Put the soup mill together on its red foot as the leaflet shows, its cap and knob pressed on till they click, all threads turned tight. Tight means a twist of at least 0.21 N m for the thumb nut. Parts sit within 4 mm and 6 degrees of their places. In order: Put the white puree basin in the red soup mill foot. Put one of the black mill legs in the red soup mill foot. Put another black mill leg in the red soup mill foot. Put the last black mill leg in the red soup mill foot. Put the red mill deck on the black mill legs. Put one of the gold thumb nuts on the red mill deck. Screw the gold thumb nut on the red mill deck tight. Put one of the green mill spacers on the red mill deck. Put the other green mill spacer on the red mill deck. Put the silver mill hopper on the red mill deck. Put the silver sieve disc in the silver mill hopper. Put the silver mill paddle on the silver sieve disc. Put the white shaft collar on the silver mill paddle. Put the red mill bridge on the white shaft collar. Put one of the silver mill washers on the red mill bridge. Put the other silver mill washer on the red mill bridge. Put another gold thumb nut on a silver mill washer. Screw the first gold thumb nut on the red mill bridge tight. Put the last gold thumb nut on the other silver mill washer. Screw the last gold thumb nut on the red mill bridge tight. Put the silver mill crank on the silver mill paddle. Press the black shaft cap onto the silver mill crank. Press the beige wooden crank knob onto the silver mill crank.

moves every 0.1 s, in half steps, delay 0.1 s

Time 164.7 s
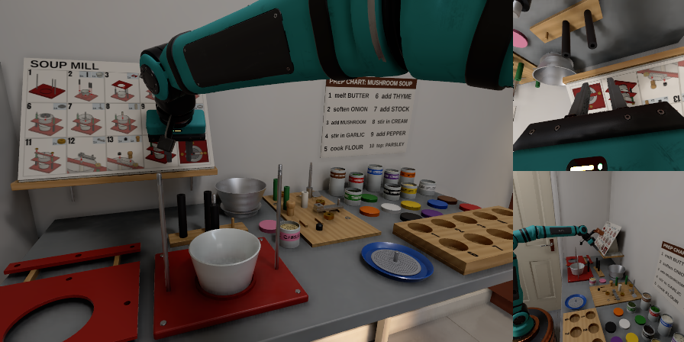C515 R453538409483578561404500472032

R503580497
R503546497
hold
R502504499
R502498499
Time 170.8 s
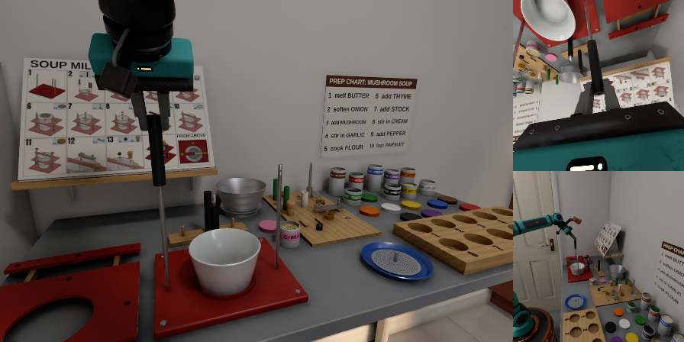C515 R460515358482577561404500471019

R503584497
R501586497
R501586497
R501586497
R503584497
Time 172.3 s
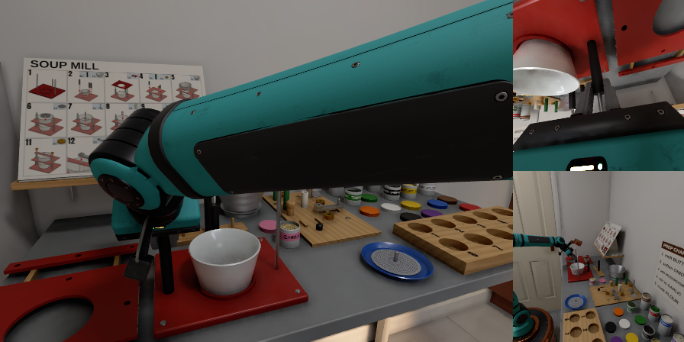C515 R460561358482577561404500471019

hold
hold
R501500497500500500513
hold
hold
hold
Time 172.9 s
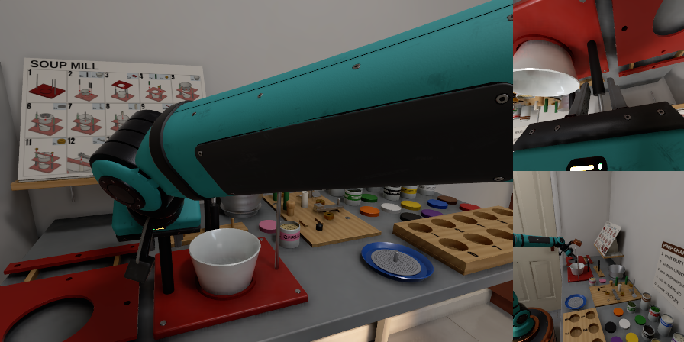C515 R460562358482577561404500471032

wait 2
R507476481
R515452466
R536426453500502500500
R559418461502506499500
R585430490504510501500
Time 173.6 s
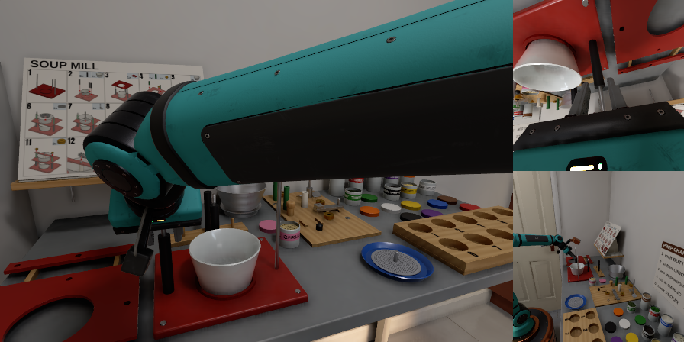C515 R463554352482577561404500472032

R600448525504512501500
R594466565504514501500
R573476593504514501500
R534484611506514500500
R502488621506510500500
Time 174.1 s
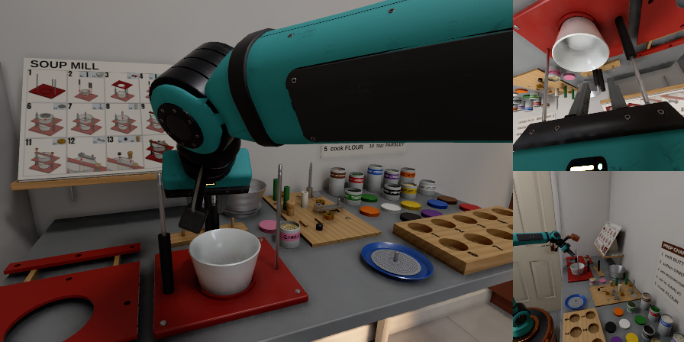C515 R481544362487575565402500480032

R478490624506508500500
R468490627504508501500
R466490626504508501500
R466490626504506501500
R466490626504506501500
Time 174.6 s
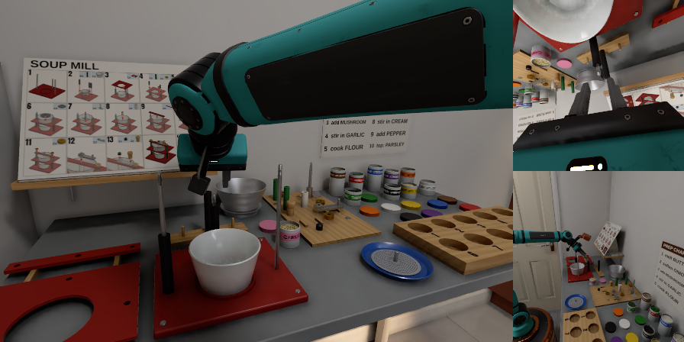C515 R476543389491573568401500487032

R467496623504506501500
R469516610504506501500
R474538592
R485552559
R493552531503502501500
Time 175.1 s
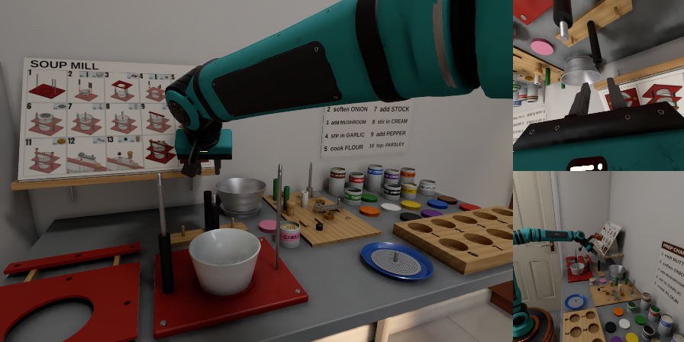C515 R469546413493572569400500490032

R499536509
hold
R501504497
hold
hold
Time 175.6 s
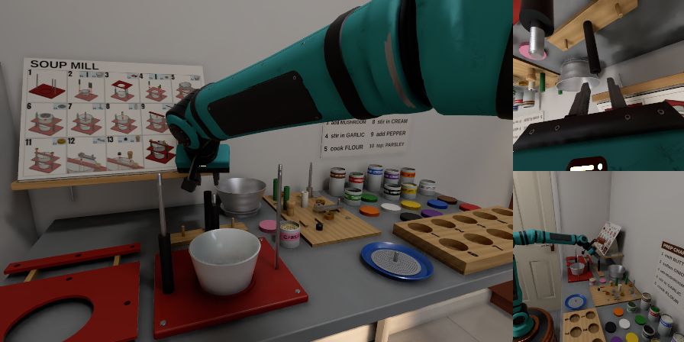C515 R468552416493571570400499491032

R501524497
R501548496501500497500
R501558496
R503546495
R503524497
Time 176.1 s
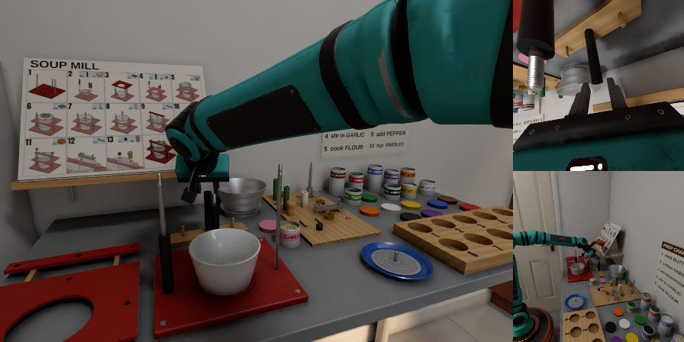C515 R468560415494571570400501491032

hold
hold
R502496499500500500468
hold
hold
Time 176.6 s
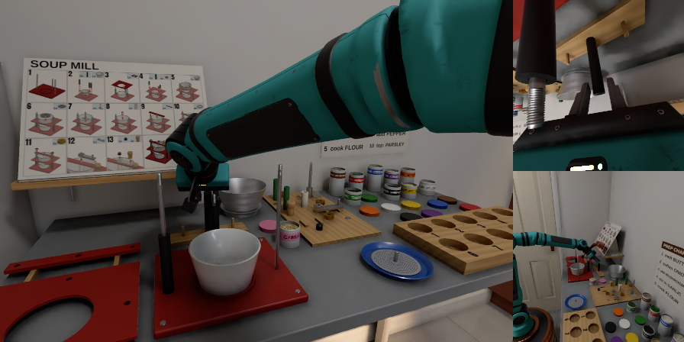C515 R468562415494571570400501491022

hold
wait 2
R503468497
R505436496
R514402485
R527388473
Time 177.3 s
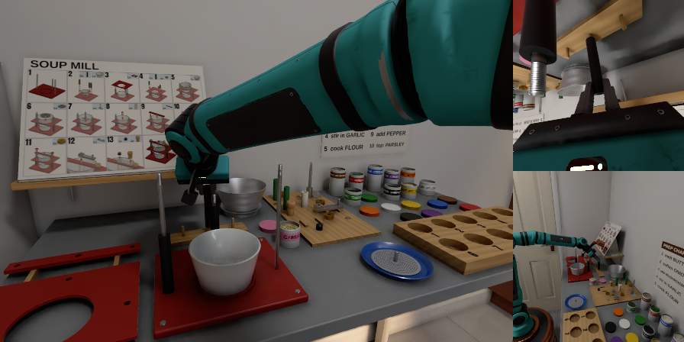C515 R469554415494571570400501491018

R546390454
R561396441
R572406434
R573406431
R572408429
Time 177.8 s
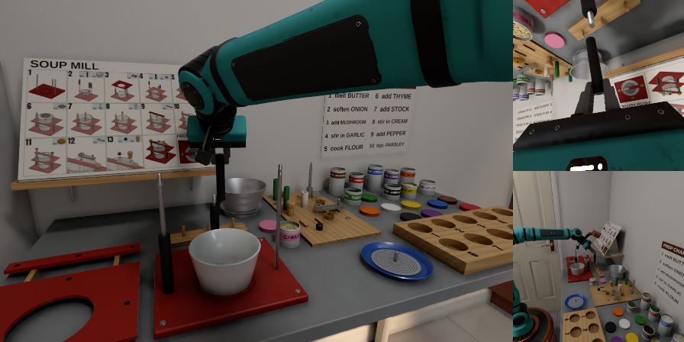C515 R481532403494571570400501491018

R572408429
R572408429
R572406429
R572408429
R572410429
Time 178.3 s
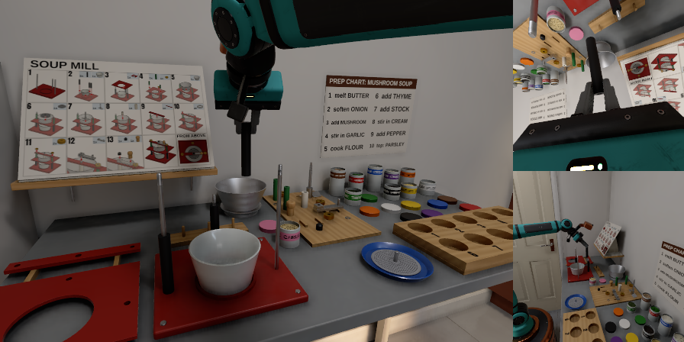C515 R496513388494571570400501491018

R570412430
R566420436
R551458449
R535496466
R517516482
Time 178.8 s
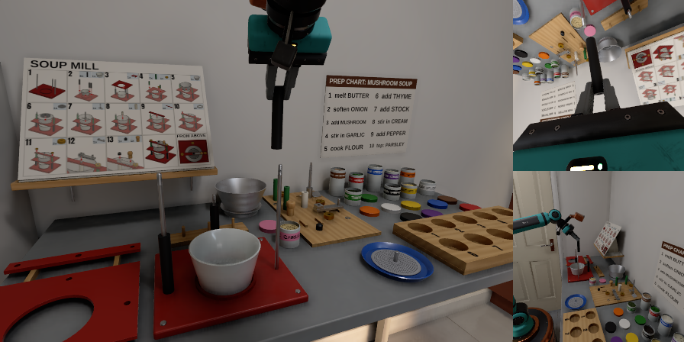C515 R509500376494571570400500491018

hold
hold
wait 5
R499498496
hold
hold
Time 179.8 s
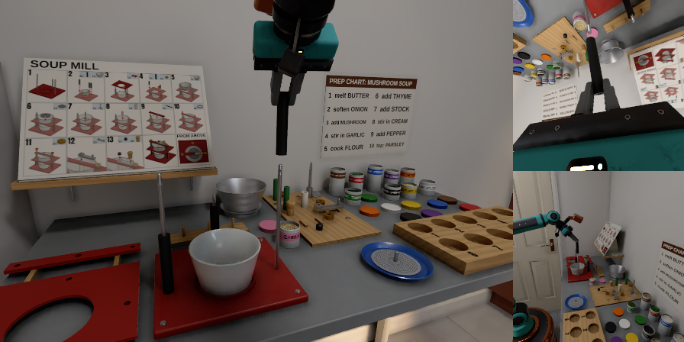C515 R510502375494571570400501491018

hold
R501510496
R501522496
R501526496
R501520496
R499514498
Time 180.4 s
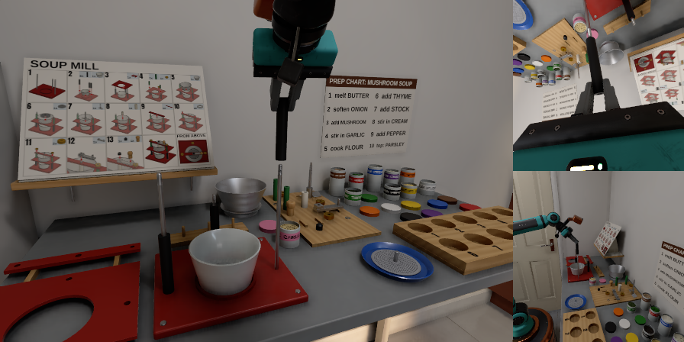C515 R510506375494571570400501491018

R499510498
hold
R501502497
hold
R501498496
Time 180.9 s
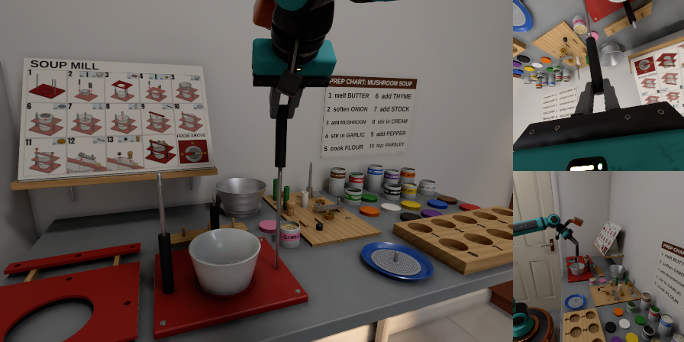C515 R510508375494571570400501491018

hold
R501502496
R501524497
R501550497
R499574498
R499582498
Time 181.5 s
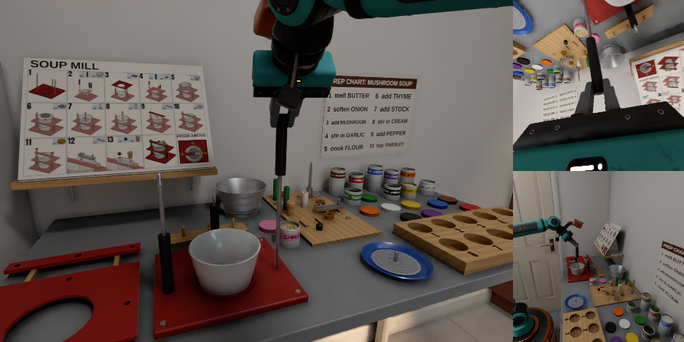C515 R510513375494571570400501491018

R501586497
R501584497
R501584496
R501584496
R501586496
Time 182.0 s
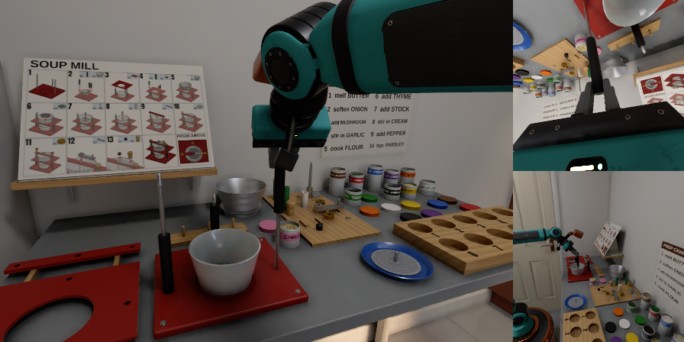C515 R509534375494571570400501491018

R501586497
R499586498
R499586498
R499582498
R501576496
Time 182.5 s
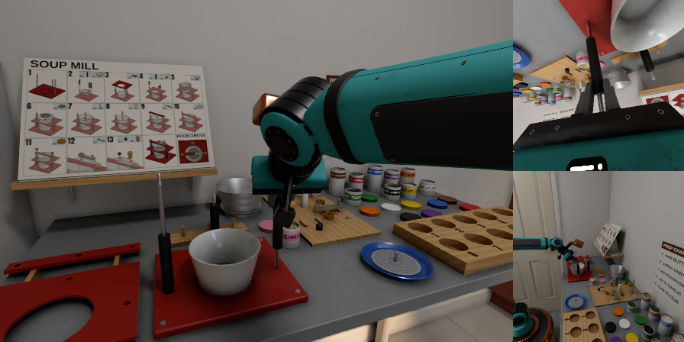C515 R509553375494571570400501491018

R501558496
R501540497
R501520497
hold
hold
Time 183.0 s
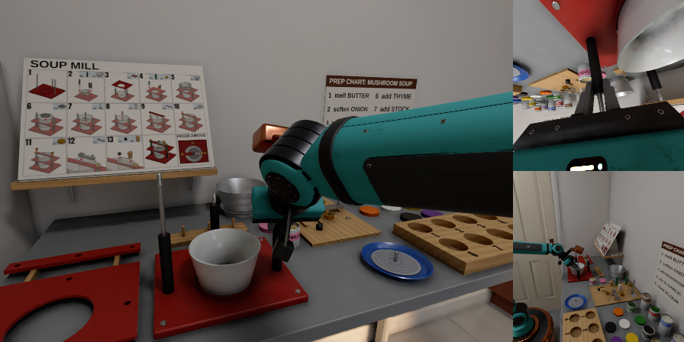C515 R510561375494571570400500491018

hold
R499500498500500500514
hold
hold
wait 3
R502474474
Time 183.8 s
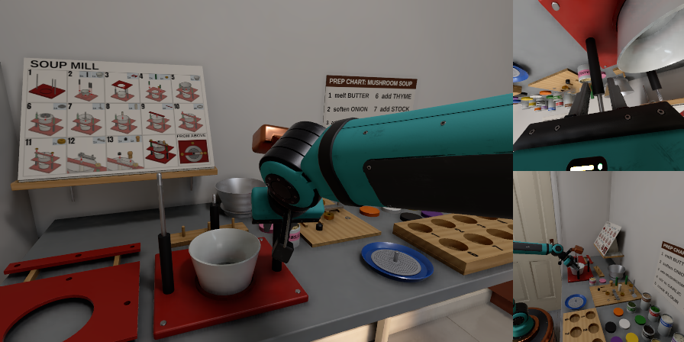C515 R509562375494571570400500491032

R501450449
R490428419499502503500
R471426406497504503500
R441438403494506506500
R414454405492508509540
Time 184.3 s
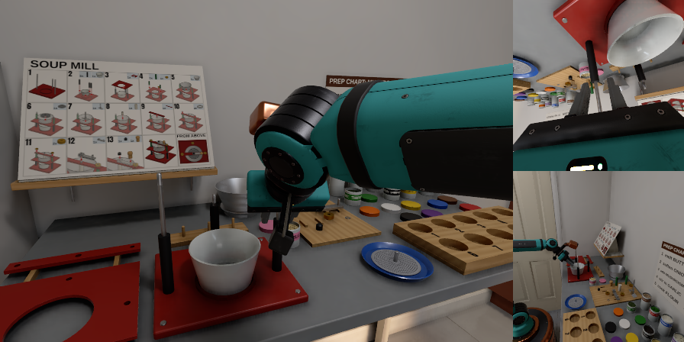C515 R507550362494571570400499493032

R392470414487512512540
R381478426483516514540
R370482444477524520527
R363486463472532523500
R360490487467542527500
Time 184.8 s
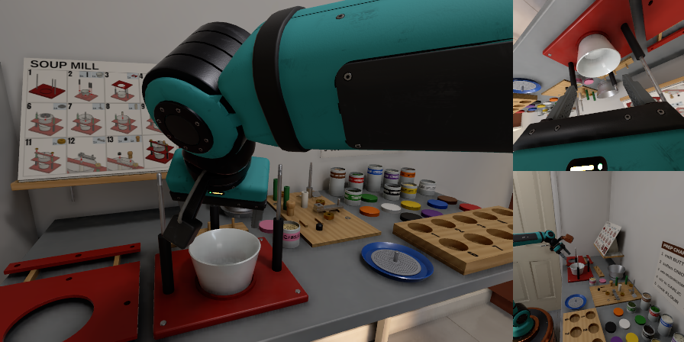C515 R481544345495579561401487508084

R358492509463548528500
R360494523458552528500
R363494530458556526500
R365494531459558523500
R365492531460560521500
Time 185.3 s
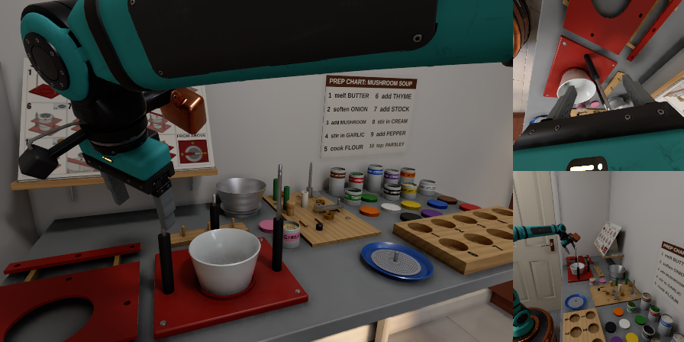C515 R451543349497593537417478550084

R367492531461562516500
R369494530460562512500
R373512529461560508500
R381534527464556505500
R406572521471546503500
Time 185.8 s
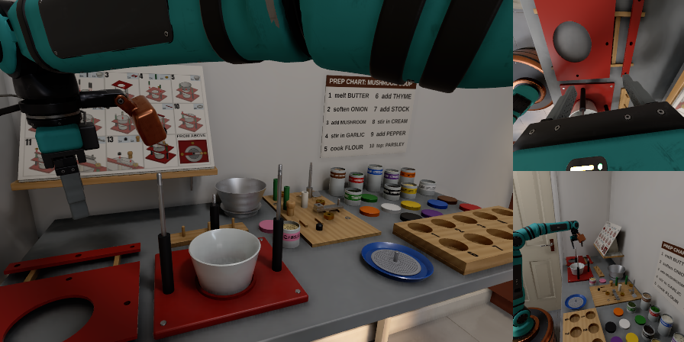C515 R422544355500600510450492586084

R435602514480532502500
R467620508490518501500
R488622502
R498604501
R503578497
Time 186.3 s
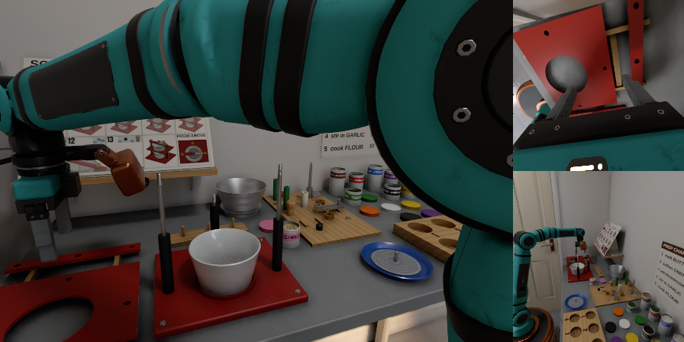C515 R413568358500600500464500593084

R504544499
hold
R502502499
hold
hold
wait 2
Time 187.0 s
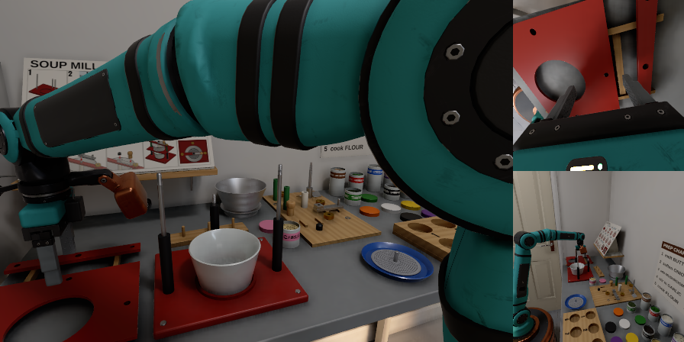C515 R414574358500600501464500593084

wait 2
R504518501
R503538501498498501500
R503552501
R502548499
R501536497
R503526497
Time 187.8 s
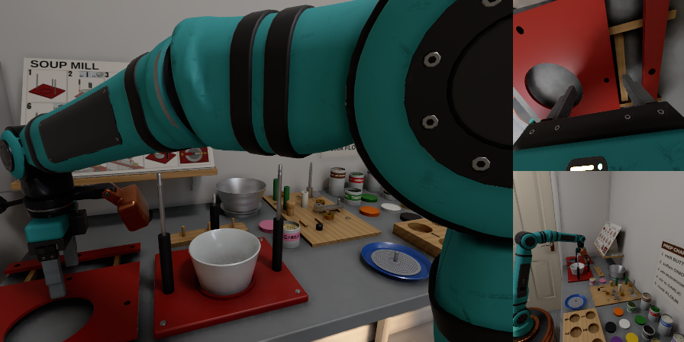C515 R414583358500600500463500593084

hold
hold
hold
R502496499500500500460
R502498499500500500460
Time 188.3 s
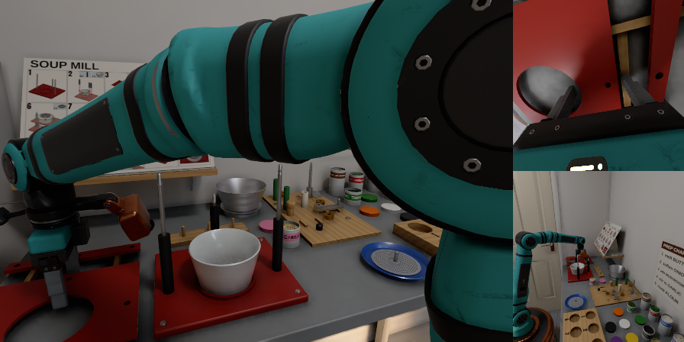C515 R414585358500600500463500593084

R502498499500500500460
R501498497501500502460
R501498497500500500490
R501498497500500500490
R501498497500500500490
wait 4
R501466497
R502432499
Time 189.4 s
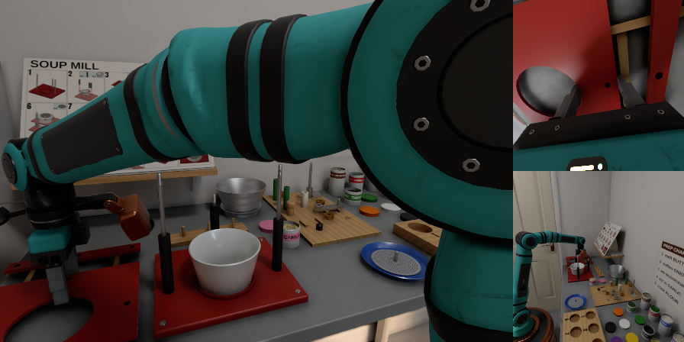C515 R414585358500600500463500593066

R503390497
R504364499
R502356499
R502354499
R501354497
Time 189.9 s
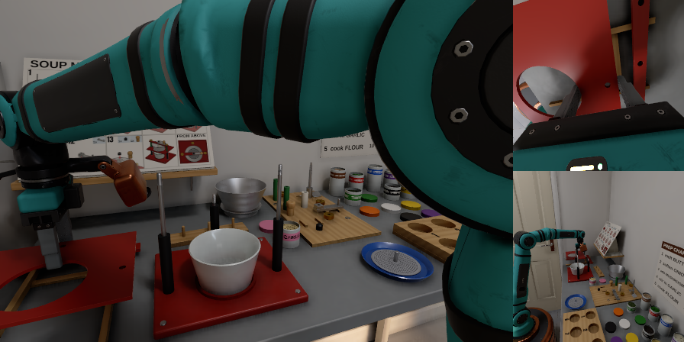C515 R414562358500600500463500593066

R501354497
R504356499
R509358501
R528366510
R552380519
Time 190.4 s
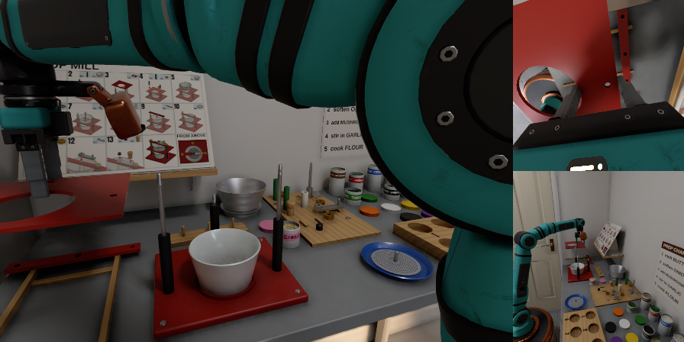C515 R414532358500600500463500593066

R583414533498502501500
R609448541
R624482549500504500500
R629500552
R629510552499504498500
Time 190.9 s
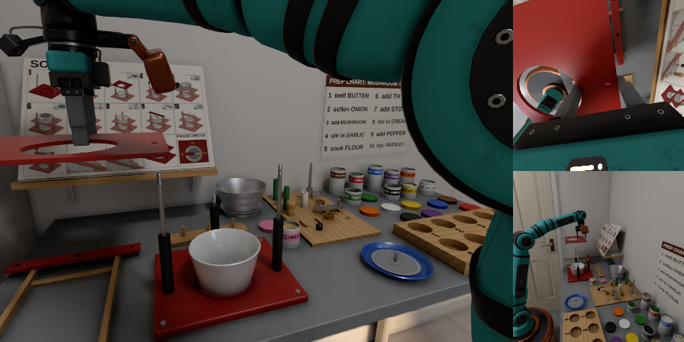C515 R431519366499600500464500593066

R629512552
R631512551497504499500
R631514551
R629514550497504499500
R619514547
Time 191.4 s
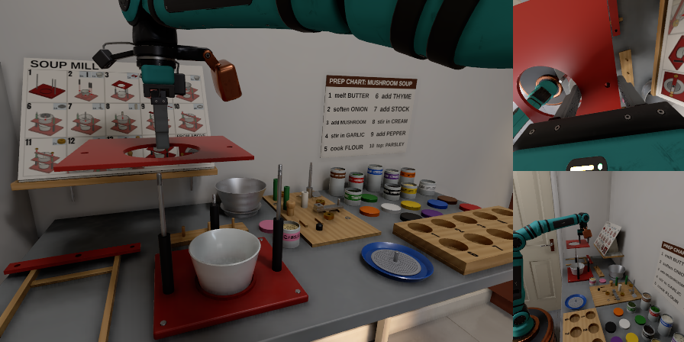C515 R461523379499600500465499594066

R598516539
R572520528
R542514514
hold
hold
